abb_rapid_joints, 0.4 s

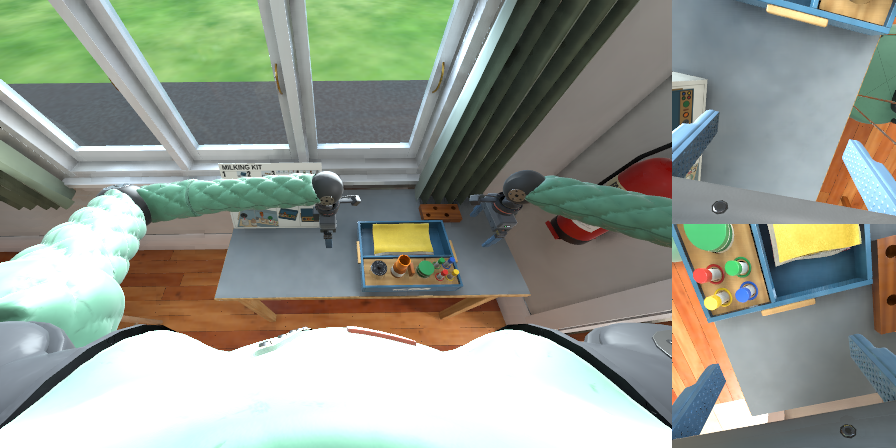R joints 44 83 -72 123 70 -70 -48, 523 -493 250, 1 0 -100, 100 0 1, 110. L joints 57 35 -85 125 59 -93 -2, 522 20 250, 1 -1 -100, -100 -1 -1, 110. Torso joints 885. Base. Head 0 57. Camera 129 -4 901, 54 0 -84, 0 -100 0
T_ROB_R: MoveAbsJ [44.3,83.4,-71.7,122.8,69.8,-69.7,-48.1], vmax, fine, tool0;
T_ROB_R: g_MoveTo 110.0;
T_ROB_L: MoveAbsJ [56.6,34.9,-85.0,124.6,58.6,-92.8,-2.2], vmax, fine, tool0;
T_ROB_L: g_MoveTo 110.0;
Set_torso [885.5];
Set_base [0.0,0.0,0.0];
Set_head [-0.1,57.2];

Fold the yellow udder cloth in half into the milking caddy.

T_ROB_R: MoveAbsJ [44.3,83.7,-71.6,122.9,70.1,-69.8,-48.3], vmax, fine, tool0;
T_ROB_L: MoveAbsJ [56.6,35.3,-85.0,125.0,58.8,-93.1,-2.1], vmax, fine, tool0;
Set_head [0.0,57.2];
